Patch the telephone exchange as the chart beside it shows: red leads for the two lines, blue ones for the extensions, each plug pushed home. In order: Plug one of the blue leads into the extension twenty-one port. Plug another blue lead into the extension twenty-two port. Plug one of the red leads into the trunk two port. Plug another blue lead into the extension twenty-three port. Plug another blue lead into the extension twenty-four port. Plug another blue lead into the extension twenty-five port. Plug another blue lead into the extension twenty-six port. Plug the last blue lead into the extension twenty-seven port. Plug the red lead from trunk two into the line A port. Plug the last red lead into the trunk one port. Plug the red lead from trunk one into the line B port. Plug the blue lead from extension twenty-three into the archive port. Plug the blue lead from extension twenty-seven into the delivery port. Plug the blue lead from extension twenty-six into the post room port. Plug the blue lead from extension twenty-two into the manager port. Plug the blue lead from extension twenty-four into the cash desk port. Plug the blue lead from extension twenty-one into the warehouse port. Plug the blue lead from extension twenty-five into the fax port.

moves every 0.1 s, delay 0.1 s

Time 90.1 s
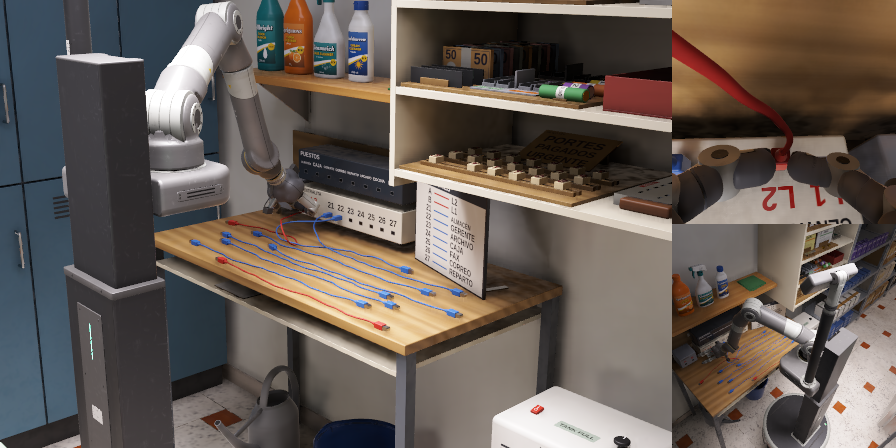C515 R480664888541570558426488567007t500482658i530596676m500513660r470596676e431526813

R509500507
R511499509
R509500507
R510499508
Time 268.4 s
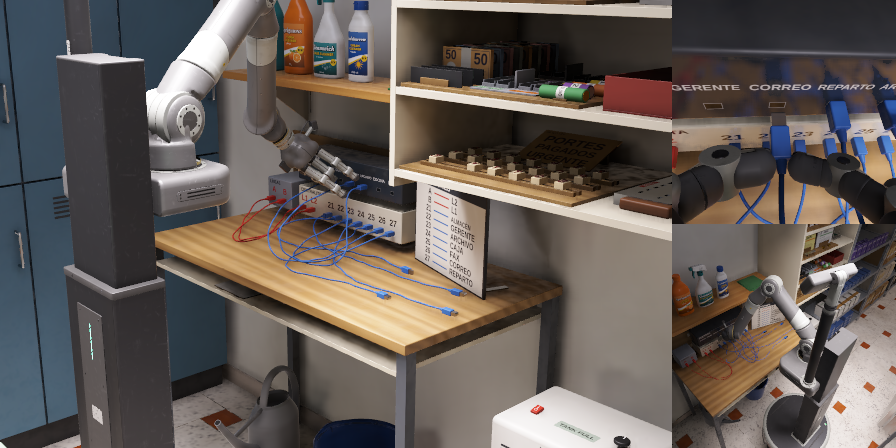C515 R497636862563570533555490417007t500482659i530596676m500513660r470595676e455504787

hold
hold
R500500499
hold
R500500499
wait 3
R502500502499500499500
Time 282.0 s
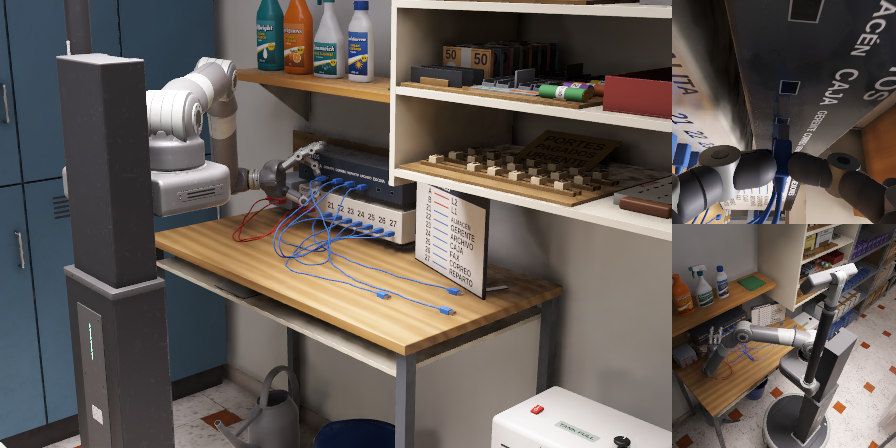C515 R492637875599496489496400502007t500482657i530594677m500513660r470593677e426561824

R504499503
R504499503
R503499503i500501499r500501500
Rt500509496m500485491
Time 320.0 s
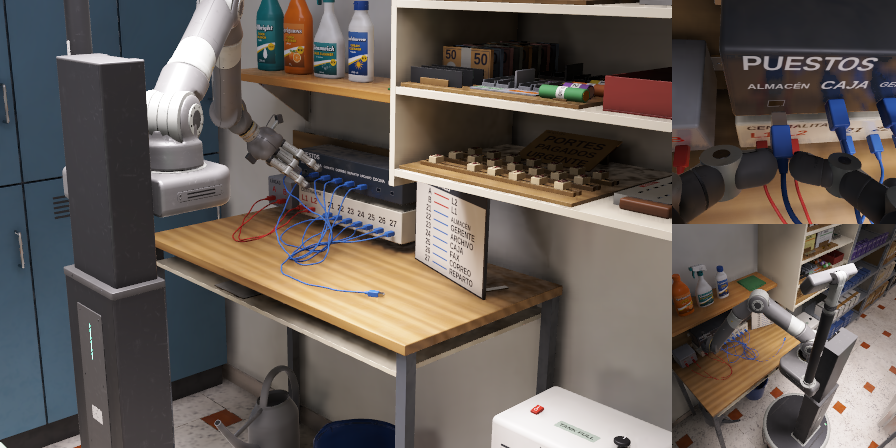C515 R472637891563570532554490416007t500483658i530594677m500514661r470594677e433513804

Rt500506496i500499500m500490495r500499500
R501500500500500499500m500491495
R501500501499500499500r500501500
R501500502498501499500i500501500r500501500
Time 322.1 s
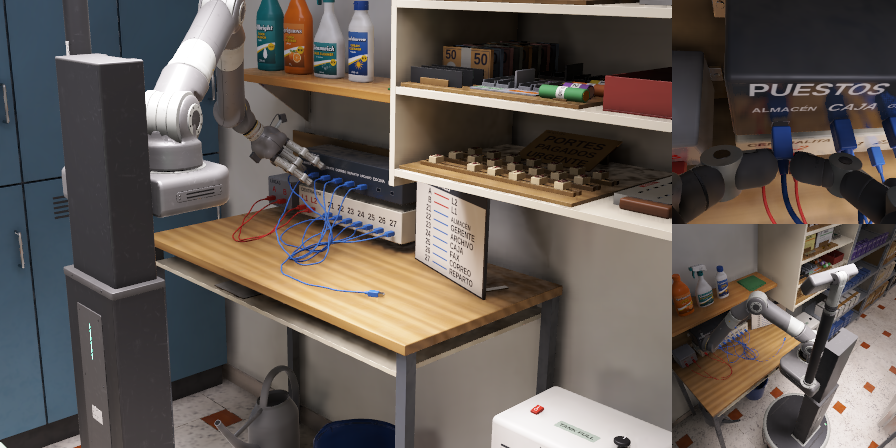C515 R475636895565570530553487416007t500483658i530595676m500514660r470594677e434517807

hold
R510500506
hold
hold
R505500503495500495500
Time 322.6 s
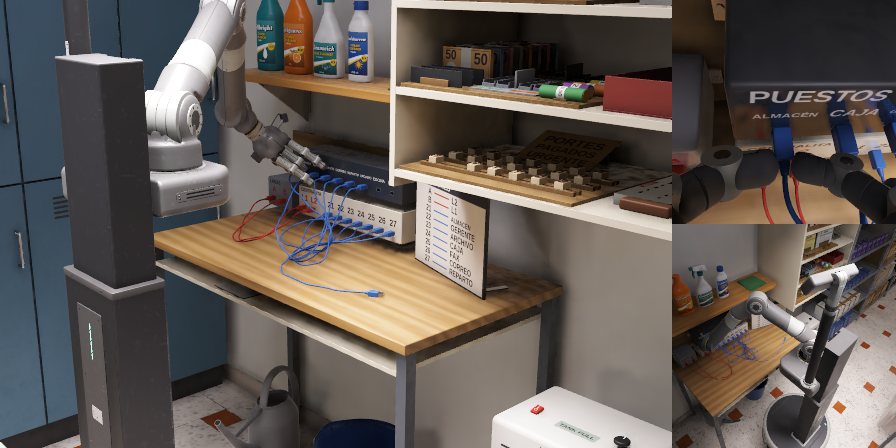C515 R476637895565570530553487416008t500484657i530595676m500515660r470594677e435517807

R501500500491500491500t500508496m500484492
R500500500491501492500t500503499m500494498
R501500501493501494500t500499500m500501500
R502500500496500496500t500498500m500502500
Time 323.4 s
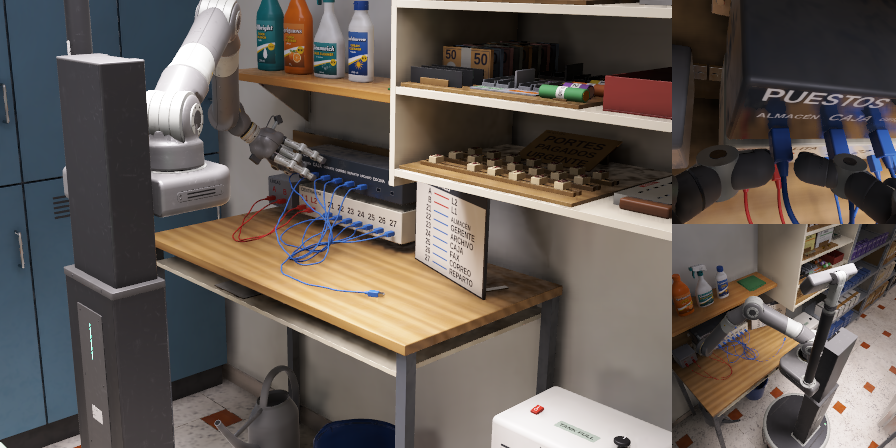C515 R476636895573565521550470419016t500480657i530595676m500519660r470594677e430522811

R486486486i500523485r500523485
R483482475500502500500i500516489r500515489
R485483465500504501500i500511491r500510492
R496492457500507501500i500506495
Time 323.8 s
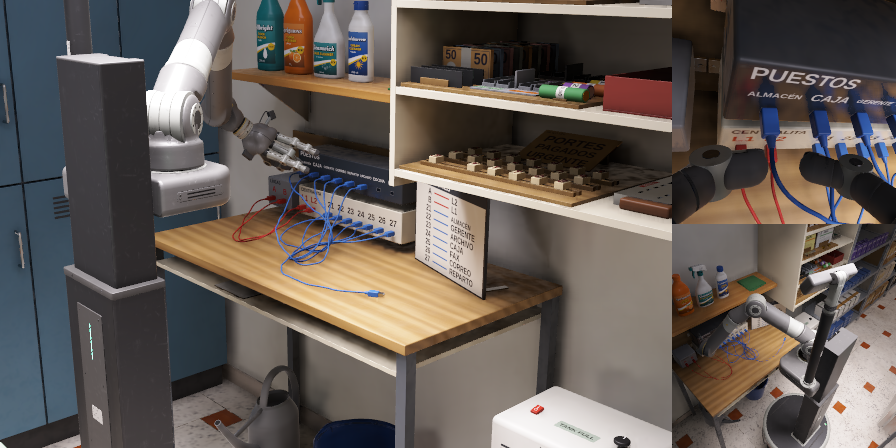C515 R470631889574564521549470418021t500477657i530618662m500521661r470617663e427515807

R509501452501509501500t500500501r500504497e503484486
R517508451501511501500i500505496e507489489
R519511452501511501500
R519512452501511501500
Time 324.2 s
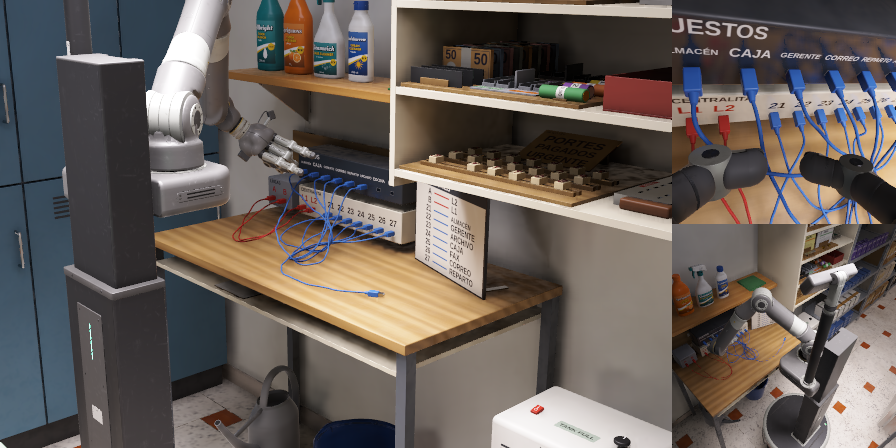C515 R474631866575565512538473412021t500476658i530623659m500521661r470625657e428506800

R519512452501511501500i500501499
R519512453501511501500
R519512453501511501500
R519511453501511501500
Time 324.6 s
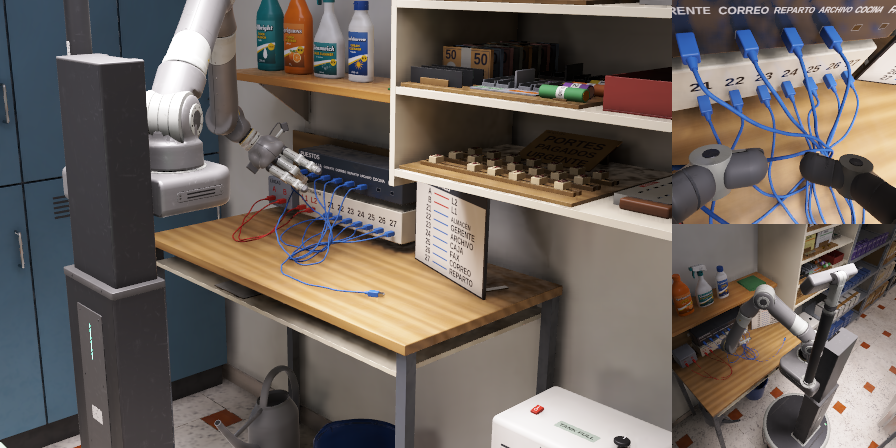C515 R482637845575566502524476406021t500476658i530625657m500521661r470625657e431504797

R518512453501510501500
R519512453501510501500e513499496
R518512453501511501500e514500496
R519511453501511500500e513501497
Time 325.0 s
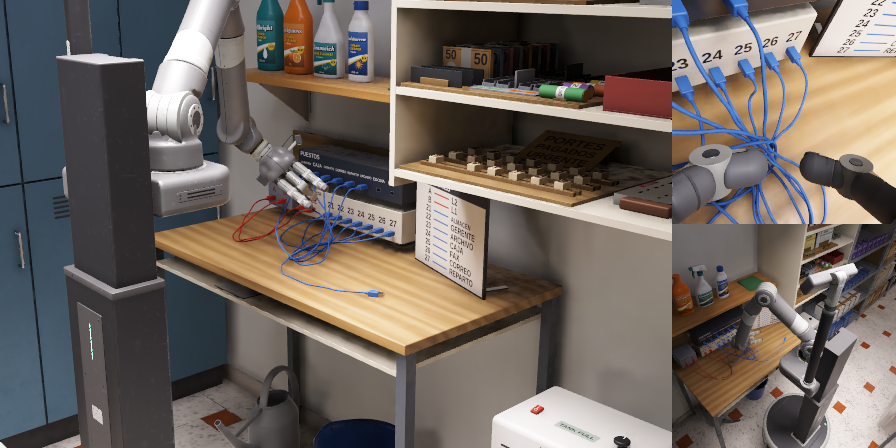C515 R490642824573568492509478403021t500476658i530625657m500521661r470625657e436503795

R518511453501510500500
R518511453501510501500
R518512453502510501500
R519512453502510500500
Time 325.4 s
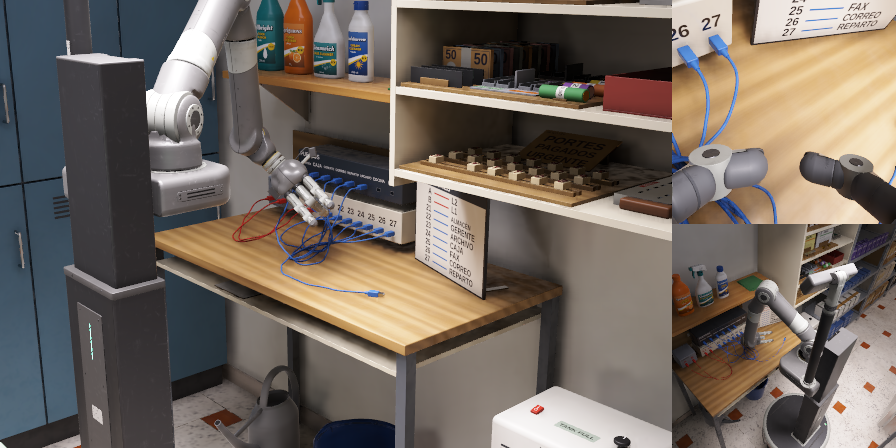C515 R498646806571568483496480402021t500476658i530625657m500521661r470625657e440504794

R519511453501511500500
R519511454501511500500e522507496
R519511453502510500500e525508494
R519512453502510500500e525509493
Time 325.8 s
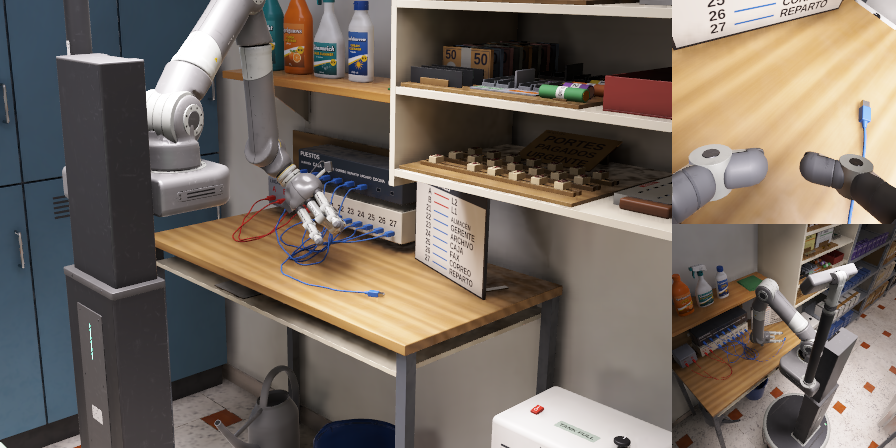C515 R507652782567569473478483404021t500476658i530625657m500521661r470625657e451507792

R518513454501509500500
R517515454501508500500
R515518455501507500500
R513520459501505500500
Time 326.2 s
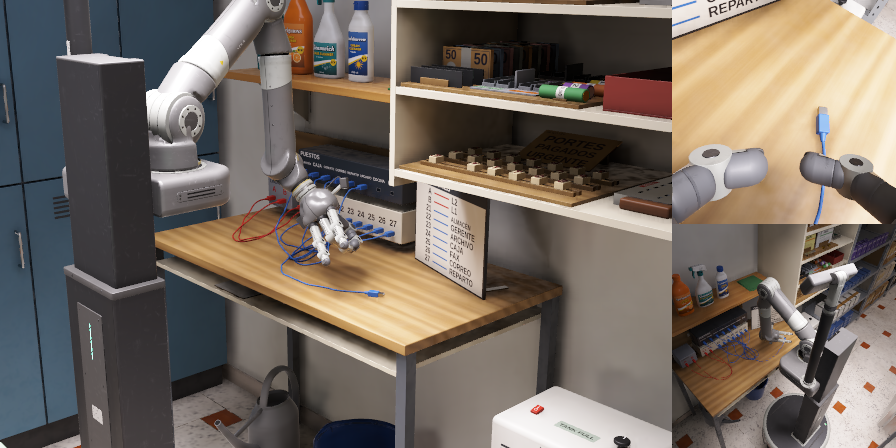C515 R514658764563570466467485407021t500476658i530625657m500521661r470625657e459511790

R511521465501503500500
R508517475
R504512483
R501506491
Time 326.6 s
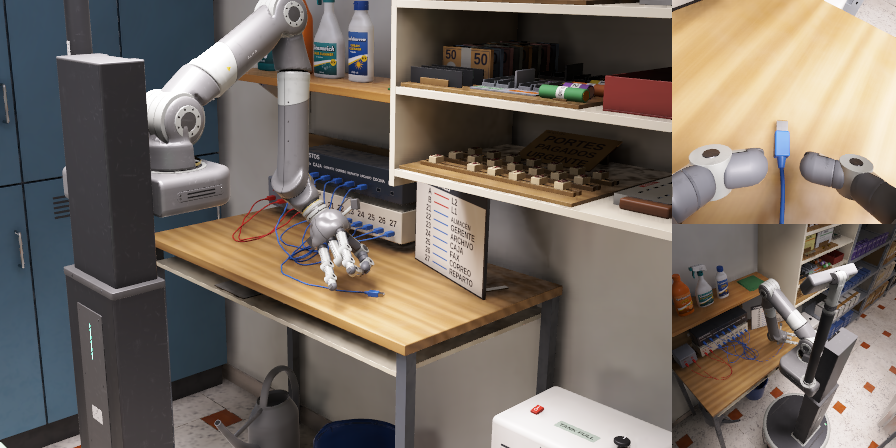C515 R519666749561570464462486409021t500477658i530625657m500521661r470625657e471520788

R500502498
hold
R500500500
R500501500500501500500
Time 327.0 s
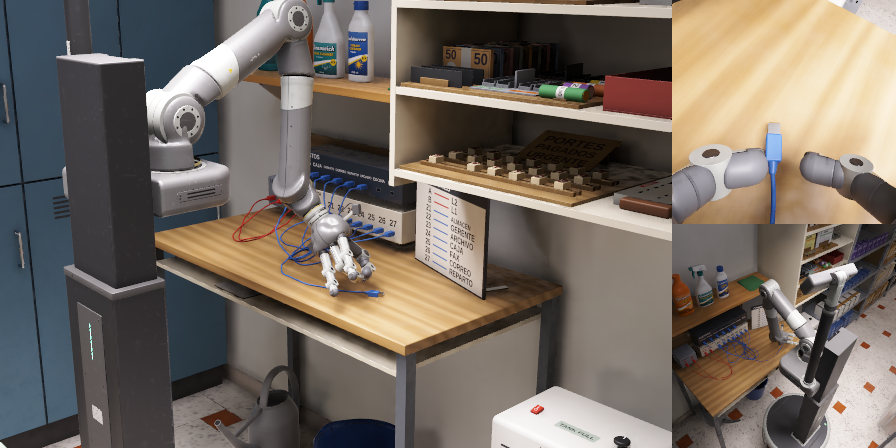C515 R520668747562570464462486409021t500477658i530625657m500521661r470625657e473522788

R502504499500504500500e503504500
R504509500500507500500
R504513501500508500500
R504515501500507500500
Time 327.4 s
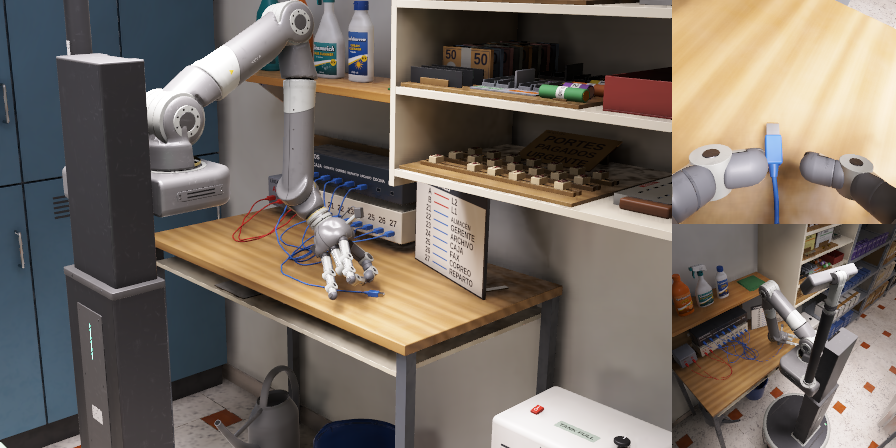C515 R521671747559570459455487412021t500477658i530625657m500521661r470625657e474524788

R502515500
R501512500500501500500
R500507500
hold
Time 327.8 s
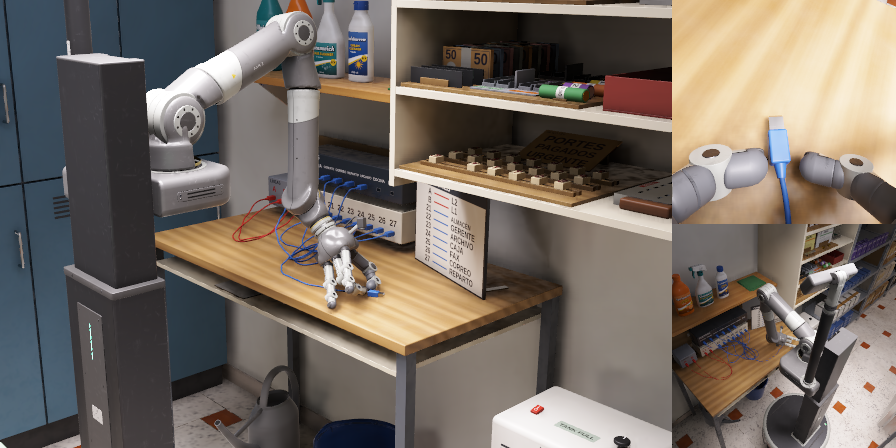C515 R522677747557570456451486414021t500477658i530625657m500521661r470625657e476531791

hold
Rt500504500m500495499
Rm500494499
Rt500504500
Rt500504500m500495500
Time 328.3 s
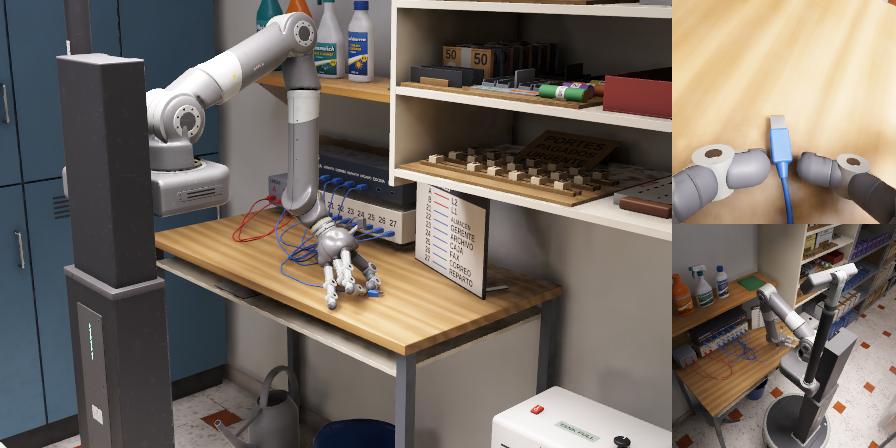C515 R522677747557570457451487414014t500480658i530625657m500517660r470625657e476531791

Rm500495500
Rt500503500
Rt500501499i500499501m500497498
Ri500497503m500496497r500498502
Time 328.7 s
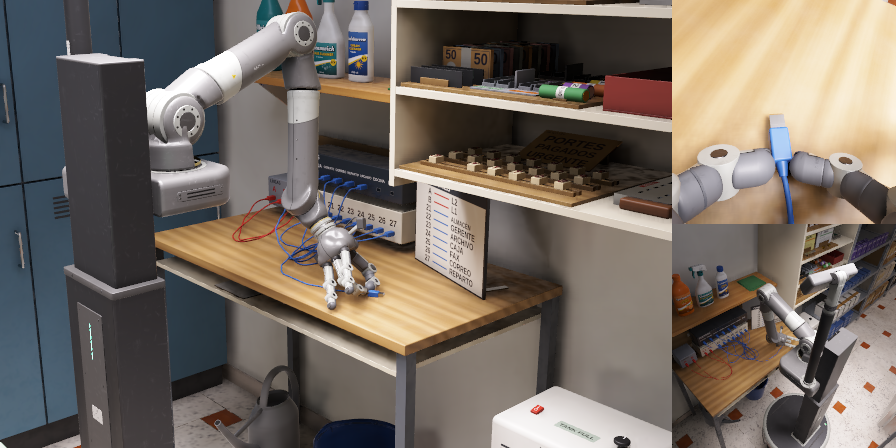C515 R522677747557570457451487414009t500482658i530625657m500514660r470625657e476531791

Rt500503498i500496504m500494497r500497503
Rr500496504
Rt500504498i500495504r500495504
Ri500494505m500494498r500494505
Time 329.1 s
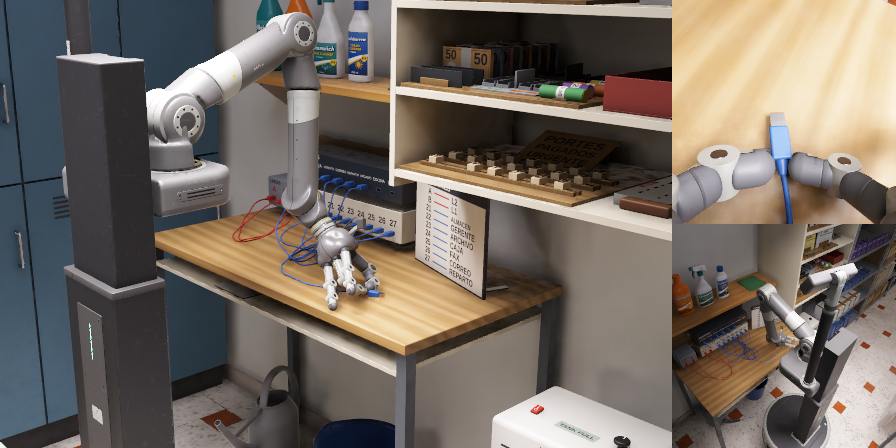C515 R522677747557570457451486414008t500481658i530621660m500513659r470621660e476531791

Rt500505498i500494505m500493497r500494505
Rt500506497i500494504m500492496
R501499501i500497502m500491496
R501489502t500507496m500490495
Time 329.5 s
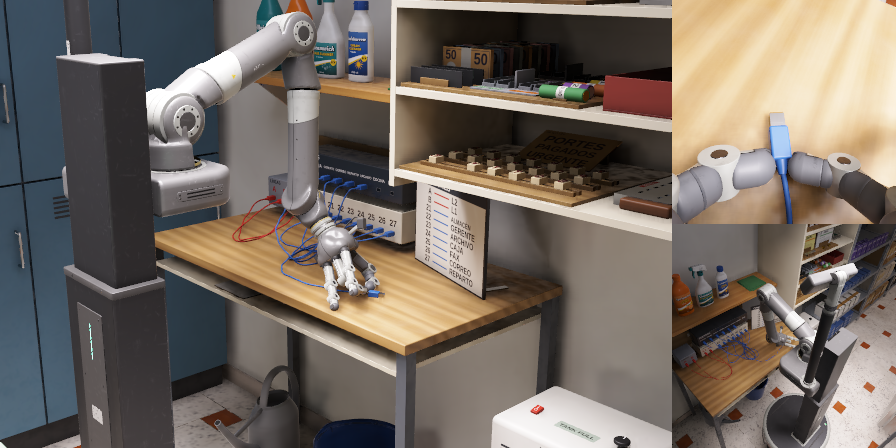C515 R521677746556570456451485414008t500482658i530613666m500513660r470618663e476531791

R500477503501498499500i500497502
R498465509501495500500t500508496i500496503m500489494
R497458515500492500500i500494504r500497502
R496456521500489499500t500507497i500494504m500490495r500496503e474457485
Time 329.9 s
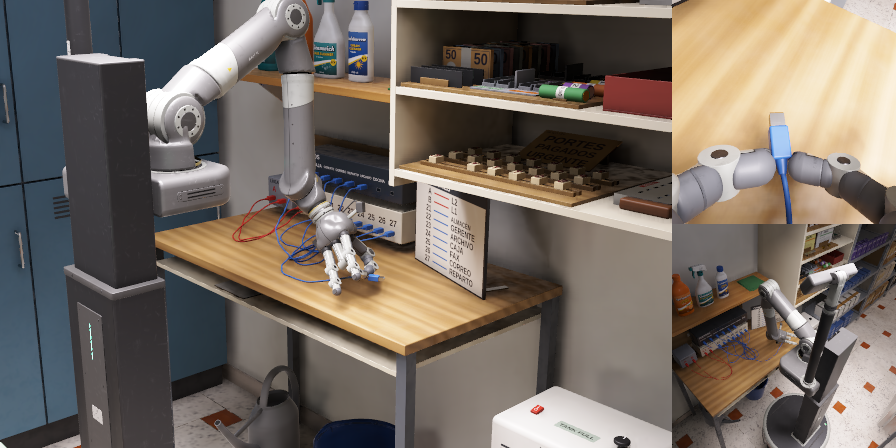C515 R521663751560570461457487411008t500482658i530610669m500513660r470614666e468516787

R496457525500486499500t500508496i500495503m500488494r500496503
R496459529500484500500t500509495i500495503m500486493r500496503
R495462532500483500500t500510494i500496502m500485491
R496466535500482499500t500511494i500497502m500483491
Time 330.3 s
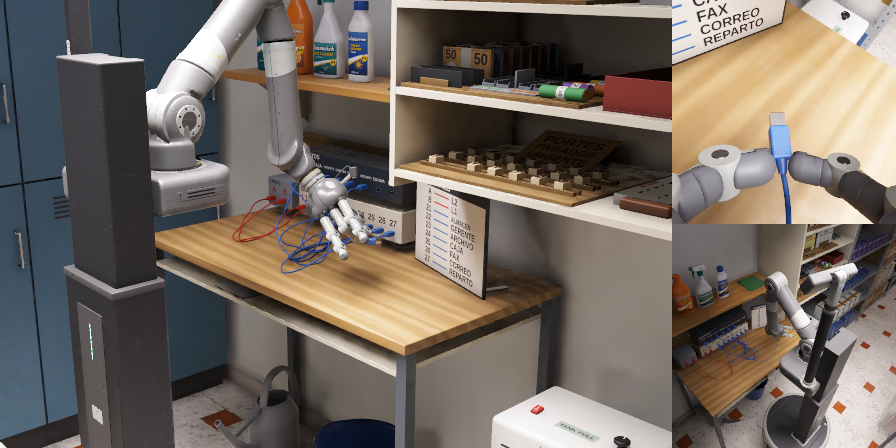C515 R519644764567570476480487403008t500482658i530604673m500513661r470609670e455498779

R497469536501482499500t500512493i500498501m500483490
R499474536501482500500i500498501m500482489r500501499
R500478537501482500500i500499500m500481489
R499483537500482500500t500513492i500499500m500481488r500501499
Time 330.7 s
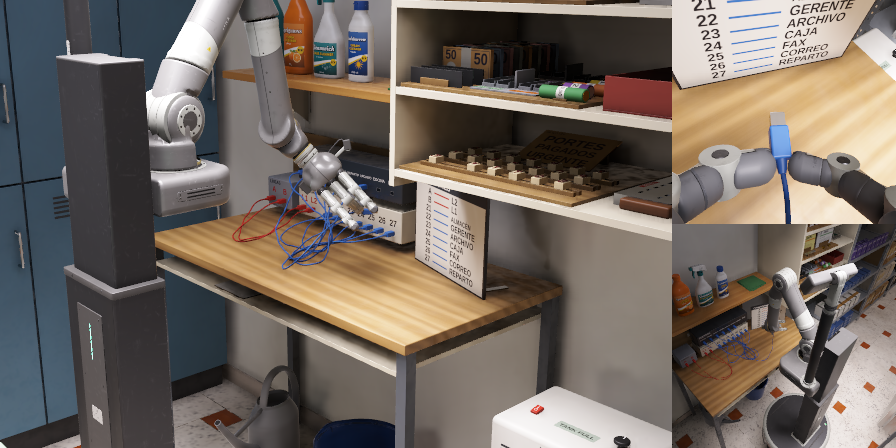C515 R518634778571570494504487401007t500482659i530601674m500513661r470608671e448490772

R497487535500482500500i500498501r500502499
R495491534501482500500i500496502
R495495532502482500500
R496499532501481500500
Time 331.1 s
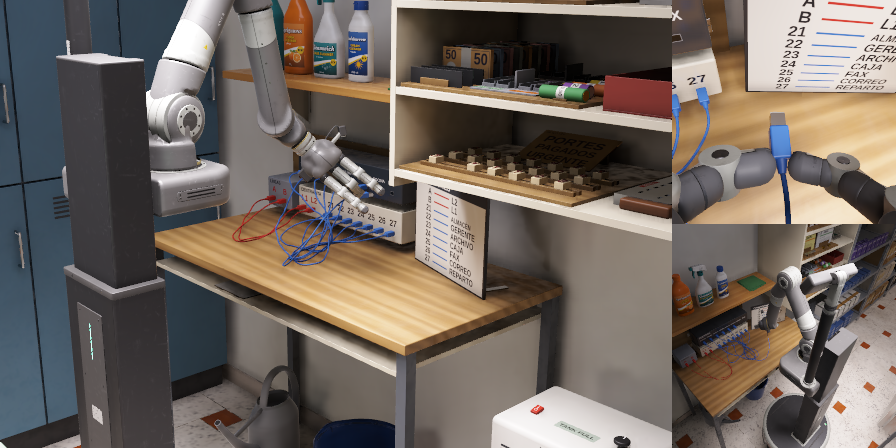C515 R516628794570570513530488406007t500482659i530598675m500513661r470608671e444486767

R499503533501482500500
R511508537501486501500i500498501
R524513538501491501500
R530515534
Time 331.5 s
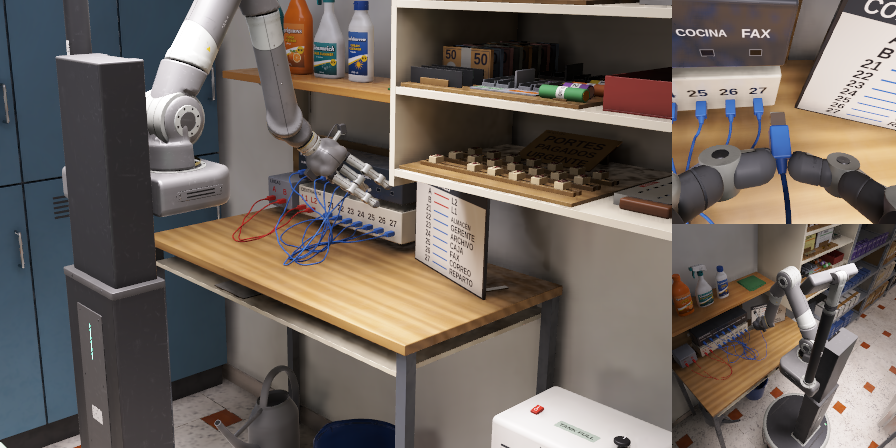C515 R519630810565570530551488415007t500482659i530596676m500513661r470608670e448488767

R530514527
R524510519
R517507512
R508504506
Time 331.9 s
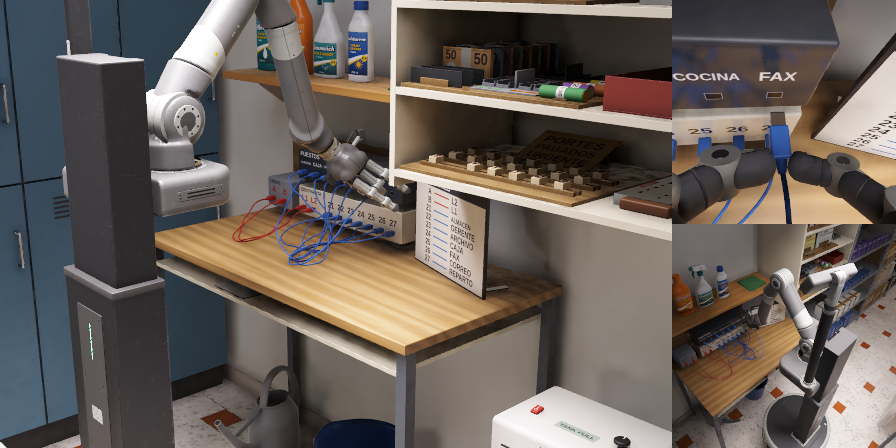C515 R530636821564570531553489416007t500482659i530596676m500513661r470608670e456496774

Rt500512493i500499500m500483490r500499500
R500499500t500508495m500488493r500499501
R501499499500499500500t500507496i500499500m500490495r500498501
Rr500496502
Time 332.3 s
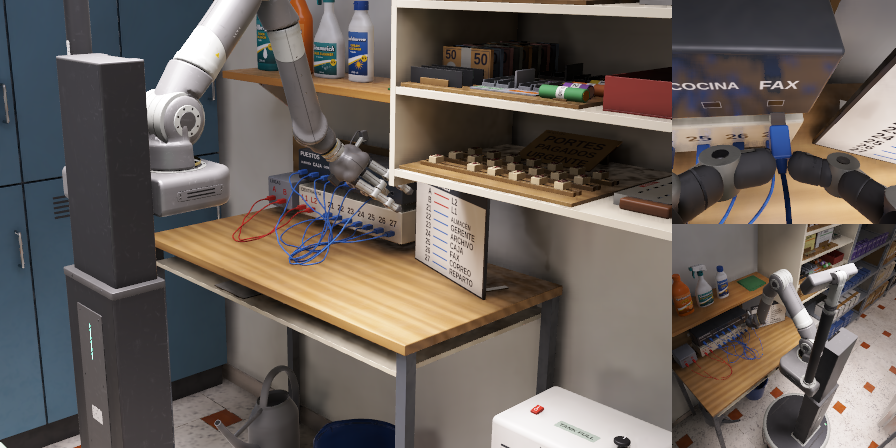C515 R531636822564570532554489416007t500482659i530594676m500513661r470607671e458497775

R500500500r500497501
Rr500497502
Rr500495502
hold
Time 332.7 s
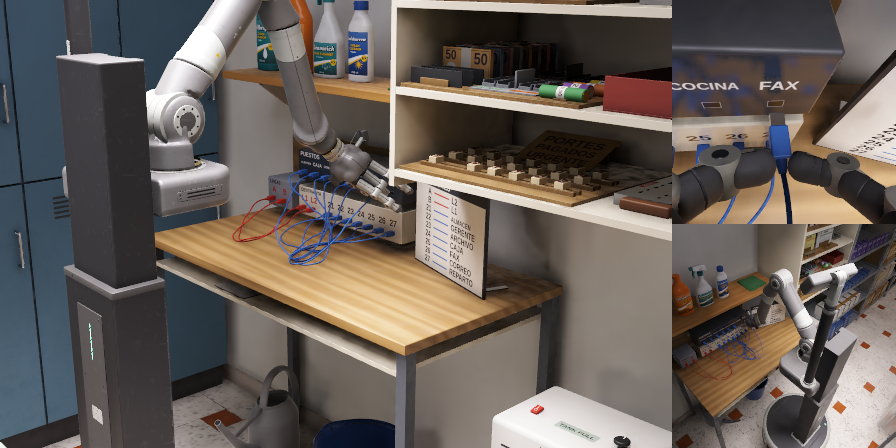C515 R531636822564570532554489416007t500482659i530594677m500513661r470604672e458497774

R500500500r500497501
R499500501r500496502
hold
R500500500
hold
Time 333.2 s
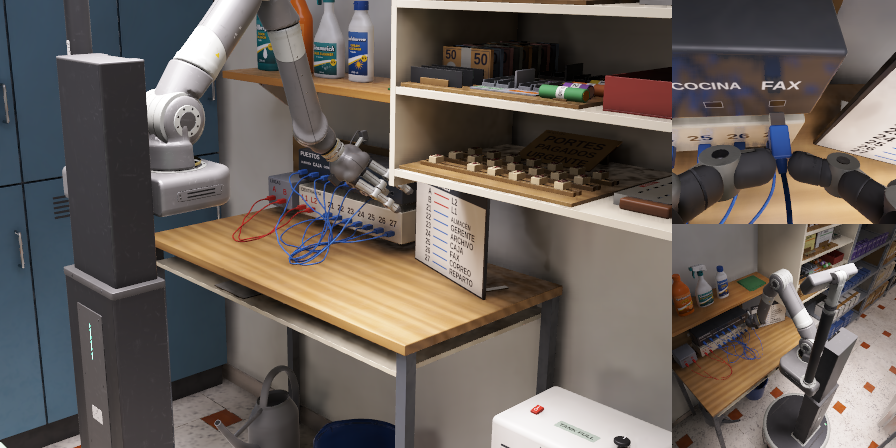C515 R531636823564570532554489416007t500482659i530594677m500513661r470597676e457497775

R501500500500501499500
R501500501
R501500502499501499500
R502500501498502499500
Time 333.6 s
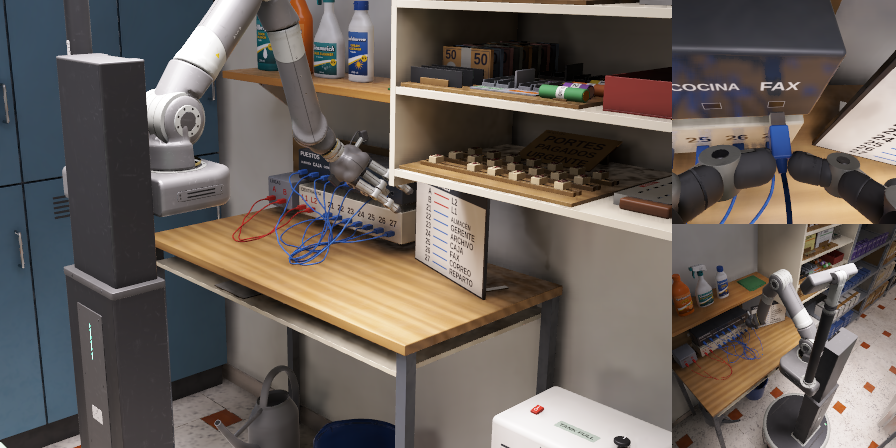C515 R531636823565569531553488416007t500482659i530594677m500513661r470596676e457497775

R502500501498502498500
R502500502
R502500503
R503500502500501500500
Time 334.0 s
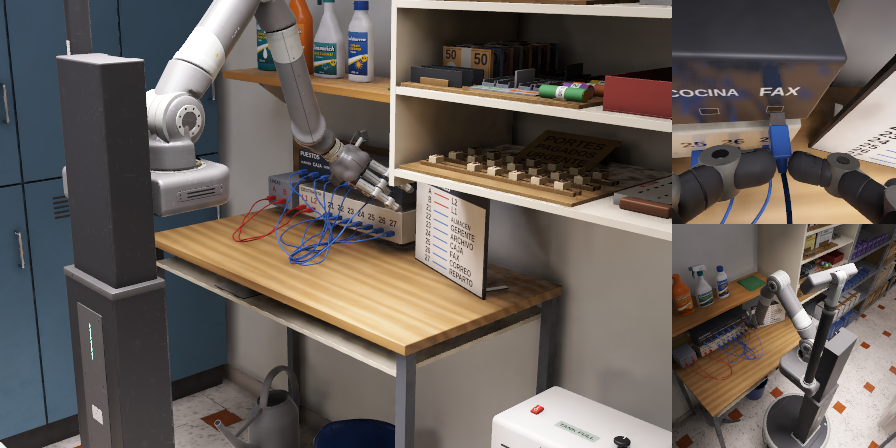C515 R532636823567569528551485415007t500482659i530594677m500513661r470596676e455498778

R504500503
R504500504
R504500503
Rt500508496m500488493r500499500
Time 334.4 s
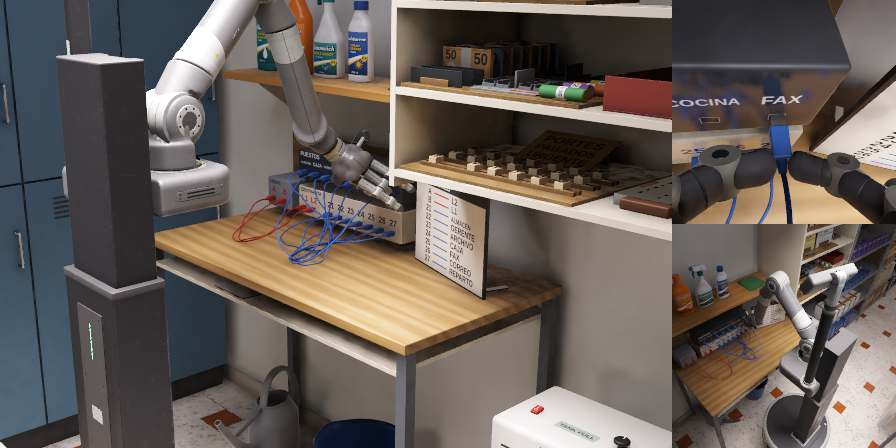C515 R533636825567569528550485415007t500482658i530594677m500513661r470596676e455499780

Rt500509495m500486492
Rt500510495m500484491
Rt500511493m500483489
Rt500512493m500481488
R503500501t500513492m500480487
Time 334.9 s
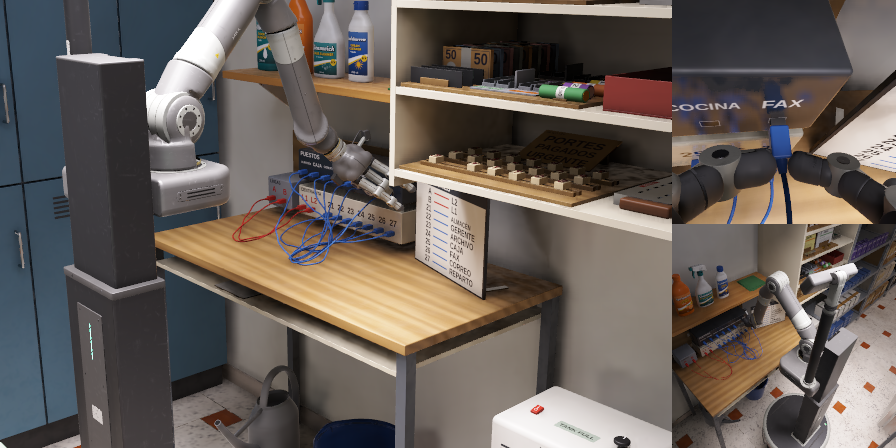C515 R534637825567569528550485415007t500482658i530594677m500513661r470595676e455499780

R505500503
R507500505
R508500506
R510500507
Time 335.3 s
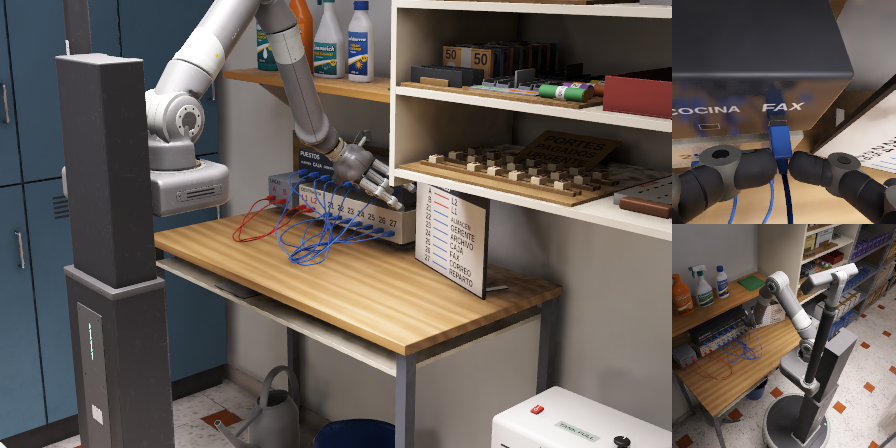C515 R534637826567569528550485415008t500483658i530594677m500514661r470595676e456500780

R511500508
R509499507
hold
hold
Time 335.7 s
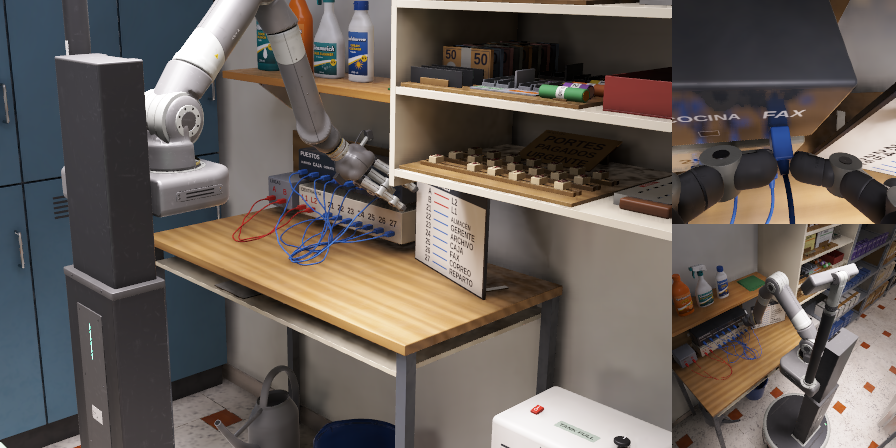C515 R535637826567569528550485415008t500483657i530594677m500514660r470595676e456500781

R506499504t500506497m500489495
R504499502t500500501m500499500
R502500501t500498500m500501500
R501500500t500497500m500503500
R500500499t500496499m500504500
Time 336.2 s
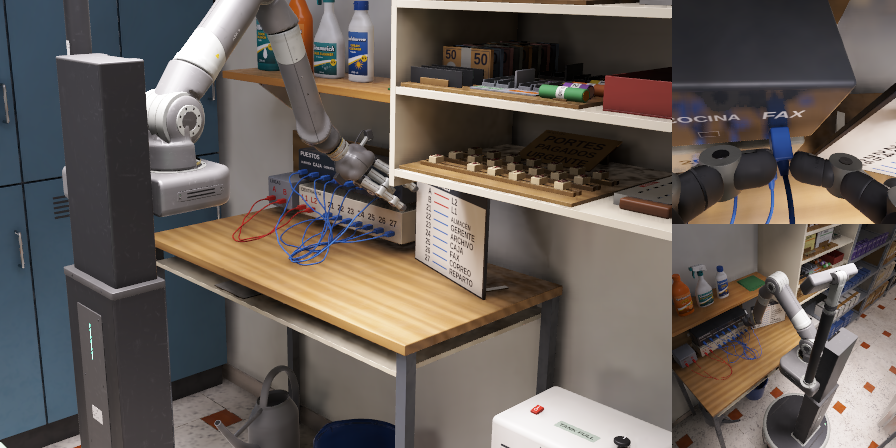C515 R536636827567569528550485415009t500482658i530594677m500515660r470595676e456500780

R498499498t500494500i500509496m500507500r500509496
R492493493t500496500i500519490r500519490
R486487488i500523486r500520489
R479480482t500497501i500519487m500503500r500515490
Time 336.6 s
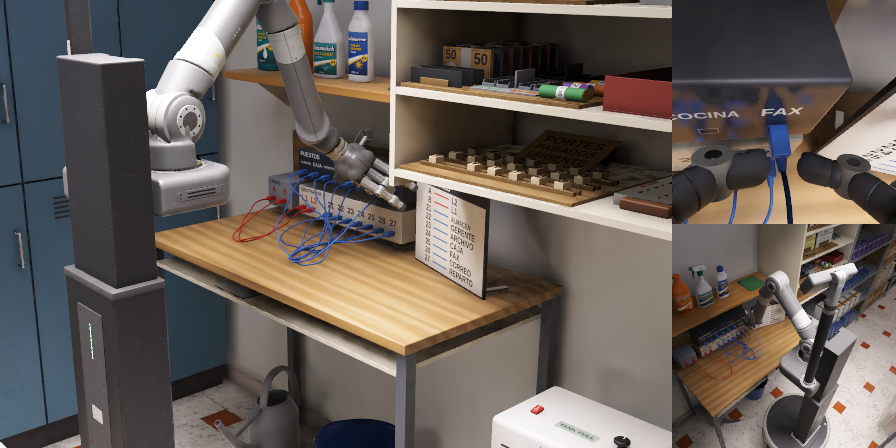C515 R534635825567569528550485415020t500478657i530603673m500520660r470603673e455498779

R474475478t500496501i500512491m500503500r500509493
R471473476t500491501i500508494m500508500
R471473475t500497500i500504496m500503500r500506495
R473475476t500490500m500509500
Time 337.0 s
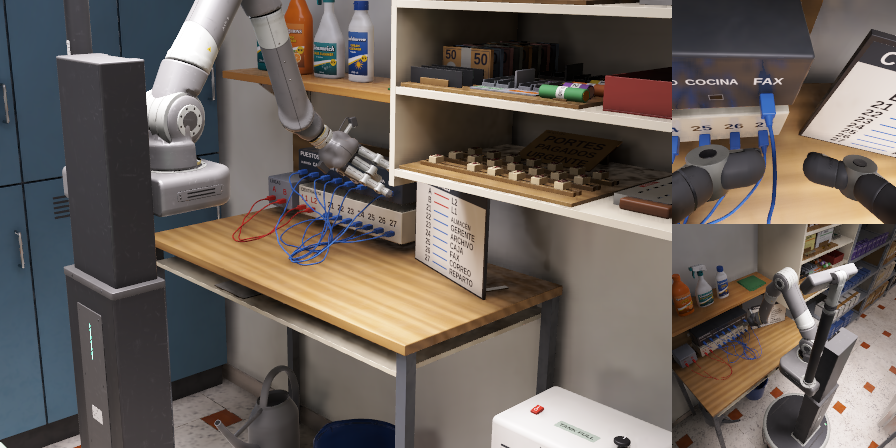C515 R522624815567568528550485415031t500472658i530623659m500526660r470617664e442485766

R475478478t500497500i500503497m500502500r500505496
R481484484t500491503i500503497m500510504r500505496
R488489490t500490509i500503497m500510509r500505496
R495495495t500490509i500503497r500504496
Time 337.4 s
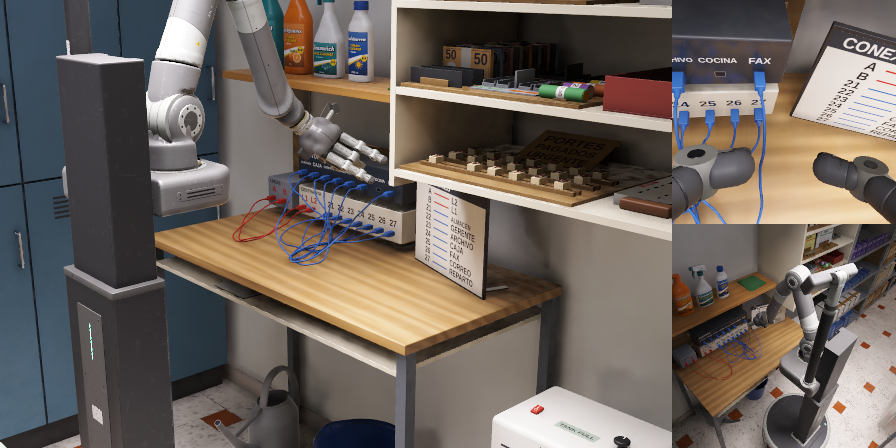C515 R513615807567568528551485415041t500467658i530621661m500531661r470621661e434480757

Ri500503497
R500500500i500503497
Rt500497502
Rt500499500i500503497
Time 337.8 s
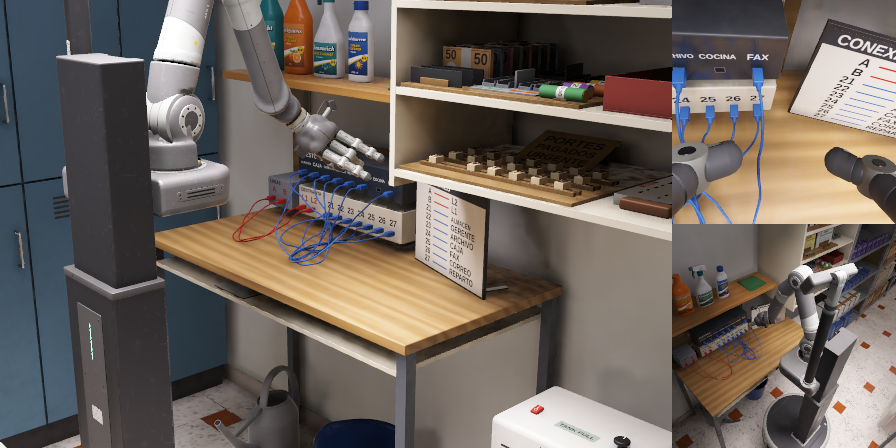C515 R511614805567569528550485415060t500457668i530618663m500541669r470624657e433479755

Rt500501499i500503497
Rt500502498
hold
hold
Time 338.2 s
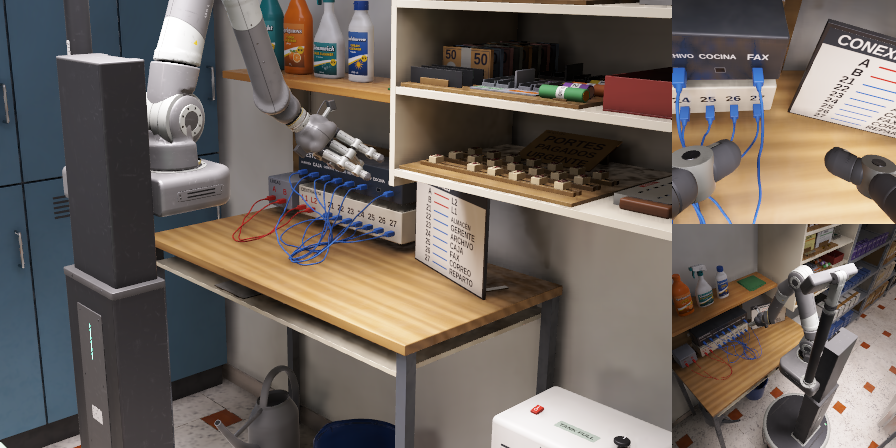C515 R511614805567569528550485415060t500457668i530616665m500541669r470625657e433479755

Ri500506495
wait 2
Ri500505496
Ri500505496
Ri500505496
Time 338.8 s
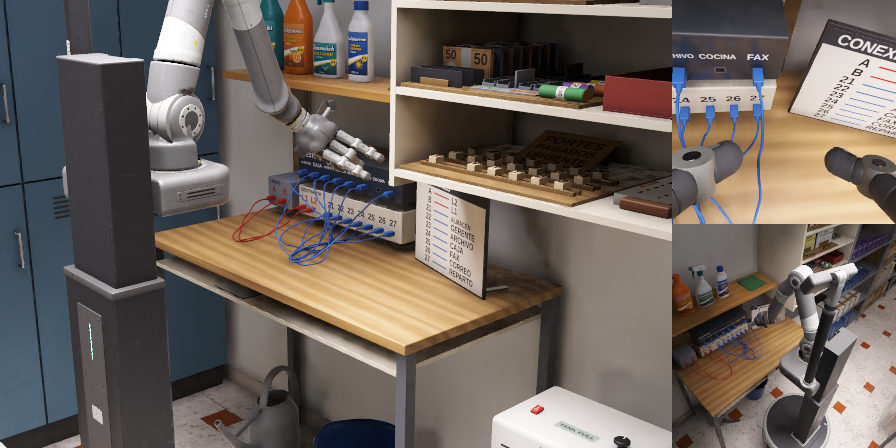C515 R511614805567569528550485415060t500458667i530619662m500541669r470625657e433479755

Ri500504496
Ri500503497
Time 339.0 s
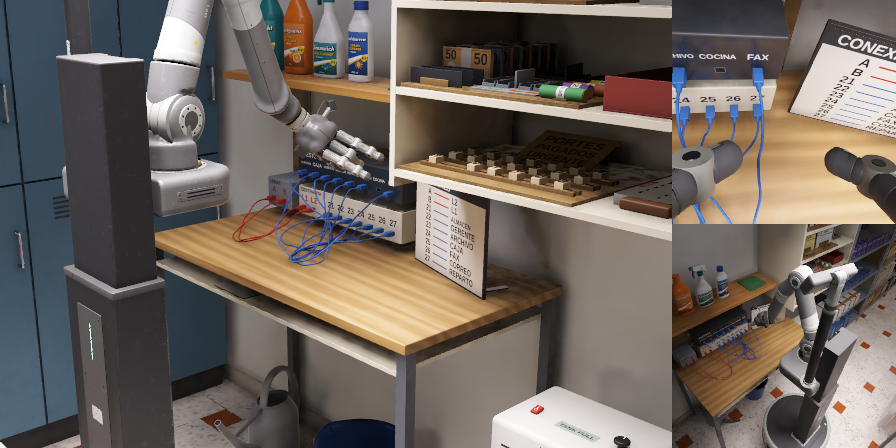C515 R511614805567569528550485415060t500457667i530622660m500541669r470625657e433479755

done
